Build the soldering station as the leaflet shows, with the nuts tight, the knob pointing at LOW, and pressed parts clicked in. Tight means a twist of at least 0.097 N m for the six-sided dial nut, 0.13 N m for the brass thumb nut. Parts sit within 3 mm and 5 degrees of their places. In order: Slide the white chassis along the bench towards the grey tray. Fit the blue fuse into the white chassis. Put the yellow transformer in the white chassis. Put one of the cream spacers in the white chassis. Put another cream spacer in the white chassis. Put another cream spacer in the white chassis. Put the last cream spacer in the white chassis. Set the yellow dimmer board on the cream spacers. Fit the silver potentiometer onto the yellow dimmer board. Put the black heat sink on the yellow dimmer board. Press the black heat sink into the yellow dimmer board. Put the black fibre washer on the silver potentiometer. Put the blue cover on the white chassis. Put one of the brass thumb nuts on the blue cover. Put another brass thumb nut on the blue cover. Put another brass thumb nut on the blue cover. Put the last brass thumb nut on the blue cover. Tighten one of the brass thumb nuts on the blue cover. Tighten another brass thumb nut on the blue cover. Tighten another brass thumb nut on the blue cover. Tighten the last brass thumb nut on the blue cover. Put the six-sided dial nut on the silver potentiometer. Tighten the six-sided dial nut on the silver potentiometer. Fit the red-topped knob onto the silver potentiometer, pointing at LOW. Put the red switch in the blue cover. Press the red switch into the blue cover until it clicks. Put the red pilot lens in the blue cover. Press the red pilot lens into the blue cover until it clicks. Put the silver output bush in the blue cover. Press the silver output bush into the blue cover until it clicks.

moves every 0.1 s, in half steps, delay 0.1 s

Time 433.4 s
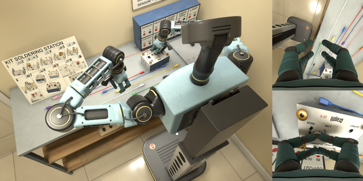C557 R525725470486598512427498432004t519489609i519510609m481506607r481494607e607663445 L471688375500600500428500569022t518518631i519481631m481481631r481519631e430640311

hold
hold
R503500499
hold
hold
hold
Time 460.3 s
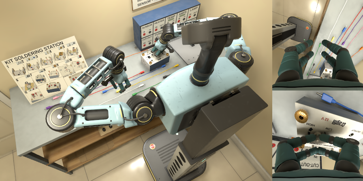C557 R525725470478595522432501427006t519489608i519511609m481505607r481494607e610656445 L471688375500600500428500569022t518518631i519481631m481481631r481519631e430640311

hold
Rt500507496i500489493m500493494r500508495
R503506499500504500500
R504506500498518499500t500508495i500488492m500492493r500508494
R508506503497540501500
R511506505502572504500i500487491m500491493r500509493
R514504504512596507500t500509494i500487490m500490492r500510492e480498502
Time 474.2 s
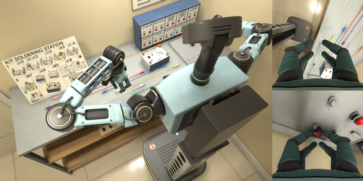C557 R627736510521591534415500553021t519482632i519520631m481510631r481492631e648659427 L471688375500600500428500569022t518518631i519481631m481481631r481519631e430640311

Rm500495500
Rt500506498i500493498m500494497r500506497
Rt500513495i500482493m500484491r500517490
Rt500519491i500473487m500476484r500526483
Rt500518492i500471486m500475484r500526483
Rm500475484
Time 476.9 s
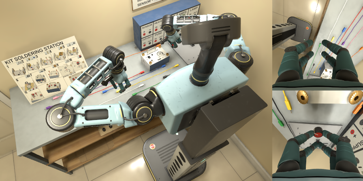C557 R552714477535591521449500586016t519486630i519518631m481506630r481496630e609656445 L471688375500600500428500569022t518518631i519481631m481481631r481519631e430640311

R392486447499520502500e390492491
R419488459500514500500e413484488
R444492472502510501500e438482490
R468496483e464490494
R486498492e483494497
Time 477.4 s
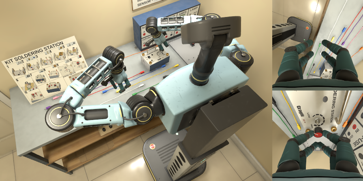C557 R533712468538591517459500591016t519486630i519518631m481506630r481496630e588654444 L470688375500600500428500569022t518518631i519481631m481481631r481519631e430640311

hold
hold
Rt500516493i500471485
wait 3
R504498500
hold
R504500500
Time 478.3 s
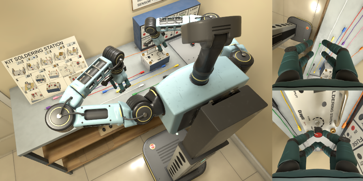C557 R532712468537591517460500592016t519485630i519518630m481506630r481496630e586654443 L470688375500600500428500569022t518518631i519481631m481481631r481519631e430640311

R504500500
hold
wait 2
R504500498
R502506497499502502500
R502510497
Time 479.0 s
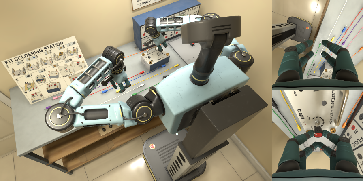C557 R532712468537591517460500592016t519485630i519518630m481506630r481496630e586654444 L470688375500600500428500569022t518518631i519481631m481481631r481519631e430640311

R502514497498504503500
R505514496498504503500
R505514496
R504514498
R503514499
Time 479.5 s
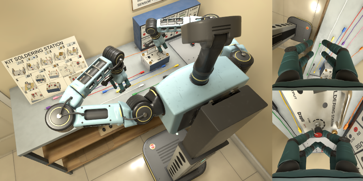C557 R532715467536592515462500592016t519485630i519518630m481506630r481496630e587655444 L471688375500600500428500569022t518518631i519481631m481481631r481519631e430640311

R501514498
R501514498
R501514498
R503512499
hold
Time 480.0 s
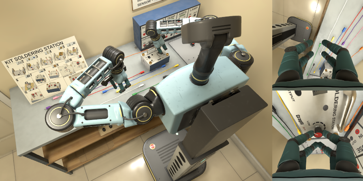C557 R532718467536592515462500592016t519485630i519518630m481506630r481496630e587657444 L470688375500600500428500569022t518518631i519481631m481481631r481519631e430640311

hold
R503498499
hold
hold
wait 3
R504500498t500522490i500462476m500467475r500534474
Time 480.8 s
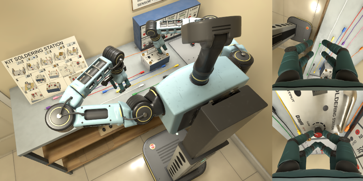C557 R532718468536592515462500592016t519485630i519518630m481506630r481496630e587657444 L470688375500600500428500569022t518518631i519481631m481481631r481519631e430640311

R504504498t500531481i500453460m500458459r500542457
R503506499t500532480i500452459m500458458r500543456
R503510499i500453460m500458458
R503512499
R503516499
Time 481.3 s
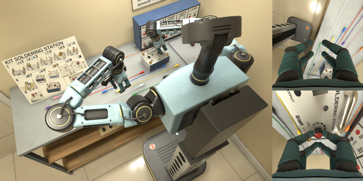C557 R532718467536592515462500592015t518486630i519517630m481505630r481496630e587657444 L471688375500600500428500569022t518518631i519481631m481481631r481519631e430640311

R503520499500500500500
R503522499
R503526499t501532479i500453463
R503528499
R503530499
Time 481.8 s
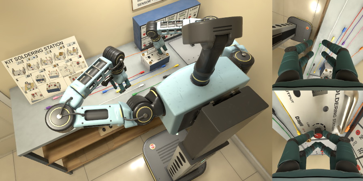C557 R532719467535592515462499593014t518486629i519517630m481505630r481496630e587658444 L471688375500600500428500569022t518518631i519481631m481481631r481519631e430640311

R502500501
hold
hold
hold
hold
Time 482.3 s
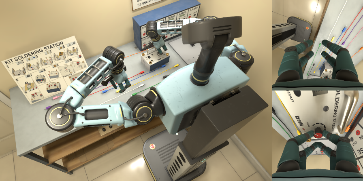C557 R532719468535592515462500592015t519486629i519517630m481505630r481496630e587658444 L471688375500600500428500569022t518518631i519481631m481481631r481519631e430640311

hold
R501500498500500500500
hold
hold
hold
hold
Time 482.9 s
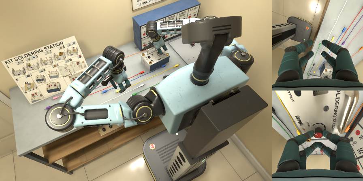C557 R532719467535592515461500592015t519486629i519517630m481505629r481496630e587658444 L471688375500600500428500569022t518518631i519481631m481481631r481519631e430640311

hold
Rm500459458r500542456
Rm500460458r500541456
Rt500524487i500463477m500468473r500532472
Rt500507497i500488495m500492494r500509494
Rt500499500i500501500m500505500r500495500
R503500499t500497500i500503500m500507501r500493501
Rt500495500i500505500m500510501r500490501
Rt500491501i500508500m500515501r500482501
R503498499t500491502i500506501
Rt500497502i500501501m500508501
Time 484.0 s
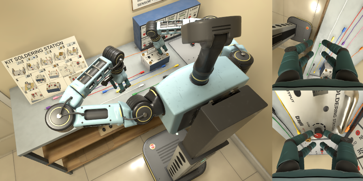C557 R532719468535592515461500592027t519480629i519523630m481516630r481485631e587658444 L470688375500600500428500569022t518518631i519481631m481481631r481519631e430640311

R503494499t500501501i500497501r500496500
R503482499r500499500
R504466500500504500500i500498500r500501500
R517450506500512500500
R539446517499526502500m500499500e525466506 Le501498503
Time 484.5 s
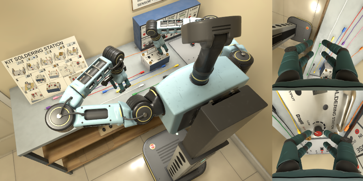C557 R532717468535592515462500592030t519477631i519523631m481524631r481476631e587657444 L470688375500600500428500569022t518518631i519481631m481481631r481519631e430640311

R572458535501548503500e547468508
R605474554500570504500r500501500e570480508
R638488569500592507500e589496508
R661496582499608509500e602504502
R677498587502620508500e603506498
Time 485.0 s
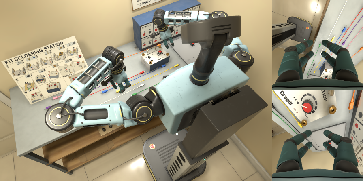C557 R546709475536593502496499600029t519477631i519523631m481523631r481477631e598652445 L470688375500600500428500569022t518518631i519481631m481481631r481519631e430640311

R681504587502624508500e594508493
R676518584505620508500e579514490
R662538577506610506500e561518489
R637568564505592503500
R607588548504570500500
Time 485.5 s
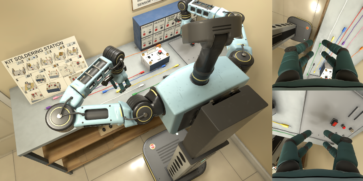C557 R580712492521595478570501572029t519477631i519523631m481523631r481477631e616654444 L471688375500600500428500569022t518518631i519481631m481481631r481519631e430640310

R568588531504544500500
R535576515
R514548504
R504526500503502499500
hold
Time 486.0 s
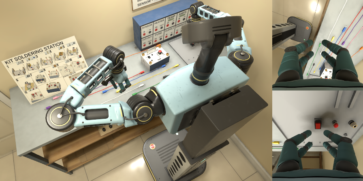C557 R594727498513596474589500546029t519477631i519523631m481523631r481477631e618661443 L471688375500600500428500569022t518518631i519481631m481481631r481519631e430640311

hold
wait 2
R499498497
hold
R498498496
R498498496
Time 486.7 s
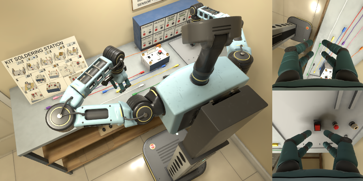C557 R594728498513596475589500545029t519477631i519523631m481523631r481477631e618661443 L471688375500600500428500569022t518518631i519481631m481481631r481519631e430640311

R498498496
hold
hold
hold
R499498497500494500500
R499498497500484500500
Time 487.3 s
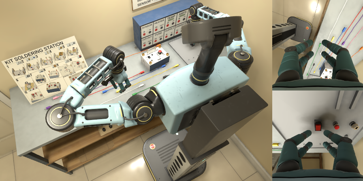C557 R593728498513596475589500546029t519477631i519523631m481523631r481477631e618661443 L471688375500600500428500569022t518518631i519481631m481481631r481519631e430640311

R498498499500468500500
R497498501500450500500
R496498502500432500500
R495498504500416500500
R495498504500400500500e511486497
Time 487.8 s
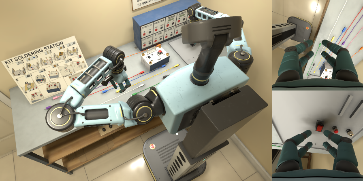C557 R593728499520596480572500570029t519477631i519523631m481523631r481477631e618661443 L471688375500600500428500569022t518518631i519481631m481481631r481519631e430640311

R497498505500388500500
R497498505500378500500
R497498505500370500500
R496498507500362500500
R496498507500358500500
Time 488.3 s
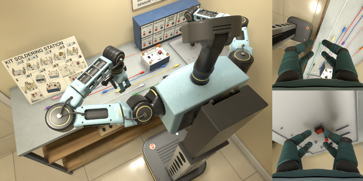C557 R592728501528596500500500600029t519477631i519523631m481523631r481477631e623659442 L471688375500600500428500569022t518518631i519481631m481481631r481519631e430639311

R496498507500356500500e556488478
R496498507500356500500e554490477
R496498507500358500500e554492474
R497498508500362500500e553494472
R499498509500370500500e545498474
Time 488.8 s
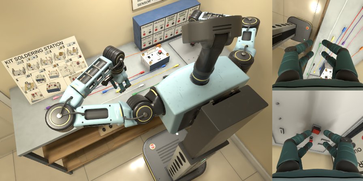C557 R591728503515596523417500556029t519477631i519523631m481523631r481477631e634657438 L471688375500600500428500569022t518518631i519481631m481481631r481519631e430639311

R499498509500378500500e534498479
R500498507500390500500
R500498507500402500500
R500498504501418498500
R500500504503434499500
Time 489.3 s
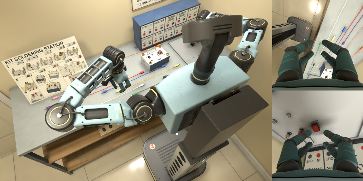C557 R590728505495596526402500481029t519477631i519523631m481523631r481477631e641656433 L471688375500600500428500569022t518518631i519481631m481481631r481519631e430639311

R499508502502452501500
R500520500500470500500
R501532498
R501538498t500505500i500495500m500495500r500505500
R501530498
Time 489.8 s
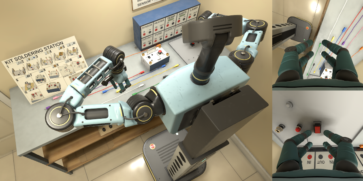C557 R590732506488596524411500455029t519477631i519523631m481523631r481477631e641658433 L471688375500600500428500569022t518518631i519481631m481481631r481519631e430639311

R501518498t500505500i500495500m500495500r500505500
Rt500505500i500495500m500495500r500505500
Rt500505500i500495500m500495500r500505500
Rt499500500i500499500m500495500r500505500
Rm500495500r500505500
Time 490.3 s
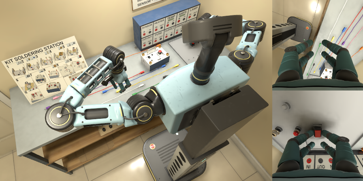C557 R590735506488596524411500455017t519484631i519517632m481515631r481485631e641659433 L471688375500600500428500569022t518518631i519481631m481481631r481519631e430639311

Rm500495500r500505500
Rm500495500r500505500
Rm500495500r500505500
Rm500495500r500505500
Ri500499500m500497500r500503500
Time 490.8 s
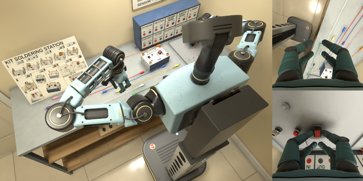C557 R590735506488596524411500455018t518483631i519517631m481508631r481492631e641659433 L471688375500600500428500569022t518518631i519481631m481481631r481519631e430639311

Rt501504499i500493498m500496498r500504498
Rt501506498i500490497m500493496r500507496
hold
Rt500506498i500491497m500493497
hold
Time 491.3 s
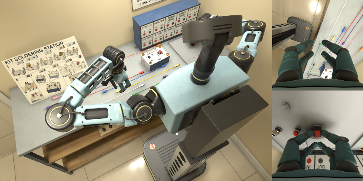C557 R590735506488596524411500455016t519484631i519516631m481506630r481494630e641659433 L471688375500600500428500569022t518518631i519481631m481481631r481519631e430639311

hold
R499480497
R499456497
R499424497
R498400496500502500500
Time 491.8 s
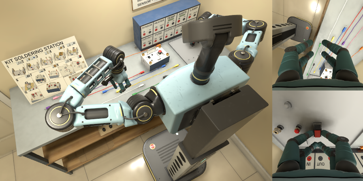C557 R590731506488596524411500455015t519484631i519516631m481506630r481494630e641658433 L471688375500600500428500569022t518518631i519481631m481481631r481519631e430639311

R491386492500510500500
R481388486500520500500e504466498 Le500498500
R465412476500538500500
R450440467500554500500
R433468456500572500500
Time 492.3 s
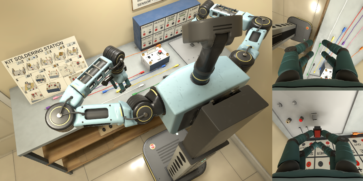C557 R587711504491596526406500467015t519484631i519516631m481506630r481494630e643653432 L471688375500600500428500569022t518518631i519481631m481481631r481519631e430639311

R418484449500588500500
R407494442500602500500
R396498436502614501500e408488546
R389498429502624501500e388488548
R384498425502630501500i501491497e371492545
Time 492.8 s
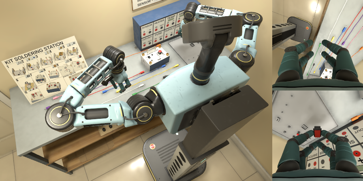C557 R570709493509596526405500530015t519484631i519516631m481506630r481494630e633651438 L471688375500600500428500569022t518518631i519481631m481481631r481519631e430639311

R379498422502636501500i501491497e359500537
R375500420500640500500i501491497e349506526
R375500420500642500500i502491497e350512515
R377498421500640500500i502491497e358512501 Le499502502
R382498422502636501500i502491497e368516493
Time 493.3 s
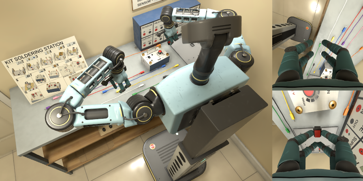C557 R546709478527596508468501595015t519484631i519516631m481506630r481494630e606651445 L471688375500600500428500569022t518518631i519481631m481481631r481519631e430639311

R387500425502632501500i502491497e383514484
R393498429500626500500i502491497
R402500434500616500500i502491497
R412498441500604500500i502491497
R424502448500592500500i502491497
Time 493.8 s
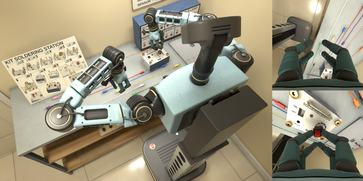C557 R524709464524596485552500585015t519484631i519516631m481506630r481494630e583653443 L470688375500600500428500569022t518518631i519481631m481481631r481519631e430640311

R439514458499576502500i502491497
R455526467501560503500i502491497
R470538477502540501500i502491497
R482542487502524501500i502491497
R493532493i502491497
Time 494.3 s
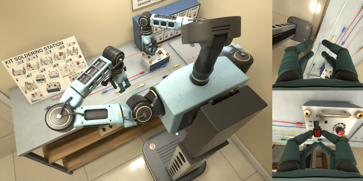C557 R512713456516596476584500554015t519484631i519516631m481506630r481494630e575657440 L470688375500600500428500569022t518518631i519481631m481481631r481519631e430640311

Ri503491497
Ri503491497
Ri503491497
Ri503491497
Ri503491497
Ri503491497
Ri503491497
R506500499i503491497
R507500500t499506498i503491497
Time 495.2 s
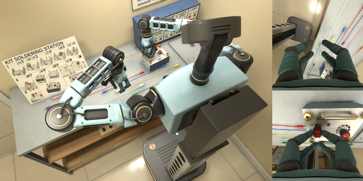C557 R512716456515596476586500551015t519484631i519516631m481506630r481494630e575659439 L470688375500600500428500569022t518518631i519481631m481481631r481519631e430640311

Ri503491497
Ri503491496
Ri503491496
Ri503491497
Ri503491497
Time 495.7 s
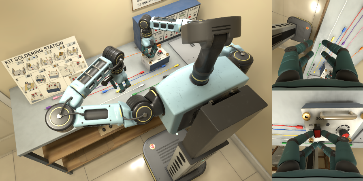C557 R512716456515596476586500551015t518484631i519516631m481506630r481494630e575659440 L470688375500600500428500569022t518518631i519481631m481481631r481519631e430640311

Ri503491497
R503502499503502502500i503491497
R502506497508504505500i503491497
R503510495514506508500i503491497e523496512
R504512493515508510500i503491497
